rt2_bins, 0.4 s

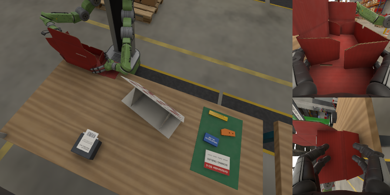R 577 -155 911, 55 79 -26, -4 -28 -96, 60, tips 18 -38 146, 18 38 147, -18 38 146, -18 -38 146. L 584 145 831, -2 -98 -19, -100 2 0, 126, tips 19 94 131, 18 -90 137, -18 -89 138, -18 94 135. Base. Camera 1161 740 1716, -43 -12 -89, -36 93 4

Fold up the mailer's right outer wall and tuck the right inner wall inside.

0 154 157 133 116 122 133 134 128 128 128 128 128 128 128 128 128 128 128 128 128 128 128 128 128 128 0 128 128 128 128 128 128 128 128 128 128 128 128 128 128 128
